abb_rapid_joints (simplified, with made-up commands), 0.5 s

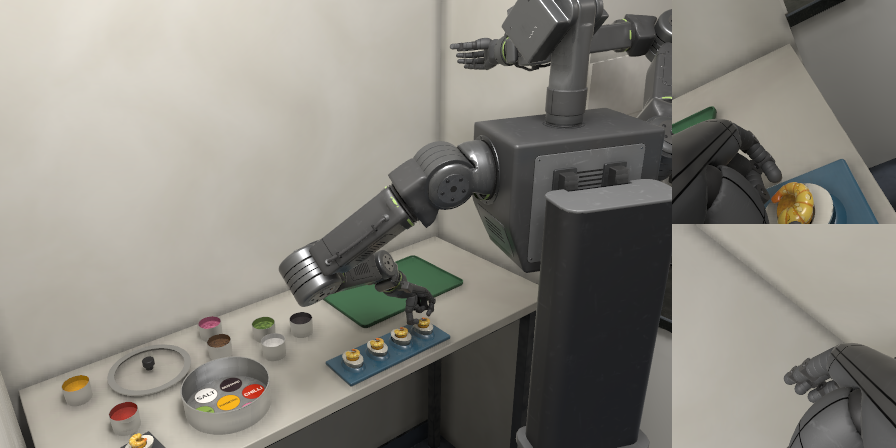R joints 129 37 -98 125 -136 61 10, 503 17 655, 51 86 -2, 83 -50 -25, 81, tips 13 -10 103, 18 89 104, 3 90 105, -11 90 102, -24 88 86. L joints 9 56 -50 109 74 -40 -25, 324 160 45, -23 -15 -96, -54 84 0, 21, tips 13 -16 91, 14 -61 91, 5 -36 61, -9 -34 54, -18 -33 49. Torso joints 900. Base. Camera -883 573 871, 90 -16 -40, -20 -98 -6
T_ROB_R: MoveAbsJ [129.3,37.2,-97.5,125.0,-136.0,61.5,9.9], v10, fine, tool0;
T_ROB_R: g_MoveTo 80.6;
T_ROB_R: Set_thumb [12.5,-10.4,103.3];
T_ROB_R: Set_index [17.8,89.0,104.3];
T_ROB_R: Set_middle [3.3,89.6,105.3];
T_ROB_R: Set_ring [-10.6,89.9,102.2];
T_ROB_R: Set_little [-23.7,87.8,85.8];
T_ROB_L: MoveAbsJ [9.0,56.1,-50.3,109.0,74.4,-40.0,-25.1], v10, fine, tool0;
T_ROB_L: g_MoveTo 20.5;
T_ROB_L: Set_thumb [13.5,-15.7,90.5];
T_ROB_L: Set_index [13.8,-61.2,91.1];
T_ROB_L: Set_middle [5.2,-36.5,61.4];
T_ROB_L: Set_ring [-8.7,-34.1,54.2];
T_ROB_L: Set_little [-17.9,-33.1,49.1];
Set_torso [900.5];
Set_base [0.0,0.0,0.0];

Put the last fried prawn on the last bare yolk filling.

T_ROB_R: MoveAbsJ [129.3,37.2,-97.5,124.9,-136.0,61.5,9.9], v10, fine, tool0;
T_ROB_L: MoveAbsJ [22.1,57.0,-46.9,107.8,88.4,-57.3,-34.2], v200, fine, tool0;
T_ROB_L: g_MoveTo 24.4;
T_ROB_L: Set_thumb [13.4,-10.4,97.3];
T_ROB_L: Set_index [12.5,-68.0,98.4];
T_ROB_L: Set_middle [5.2,-36.6,62.7];
T_ROB_L: Set_ring [-8.7,-34.1,56.0];
T_ROB_L: Set_little [-17.8,-32.0,50.0];
Set_base [0.1,-0.1,0.0];
